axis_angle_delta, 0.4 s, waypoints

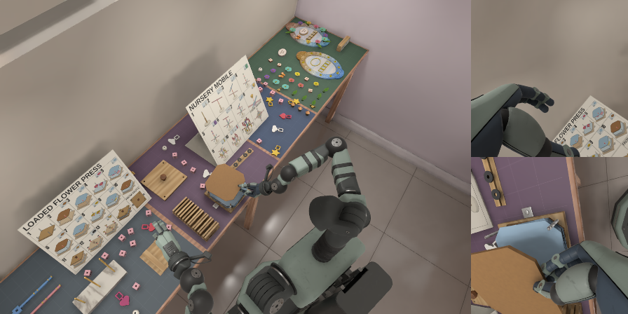R 495 -40 116, 76 63 -14, -6 -14 -99, 0, tips 13 32 104, 21 43 106, 4 45 105, -8 36 47. L 421 369 386, 71 0 -71, -71 -1 -71, 63, tips 12 -1 105, 20 -77 105, 5 -77 106, -8 -34 55. Base. Camera 29 432 1407, 40 -36 -84, -62 -78 4

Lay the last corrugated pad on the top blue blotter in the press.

right position: -0.8 -0.8 -1.3; rotation: 0.43 0.70 -0.57 10.2; thumb: 0.4 2.1 -0.9; index: -0.5 -1.2 -0.6; middle: 0.1 -0.9 -0.5; ring: 0.0 0.0 0.0
left position: 0.0 0.0 0.0; rotation: 0.99 0.12 0.01 0.1; gripper: 6.3; thumb: 0.0 0.0 0.0; index: 0.0 0.0 0.0; middle: 0.0 0.0 0.0; ring: 0.0 0.0 0.0
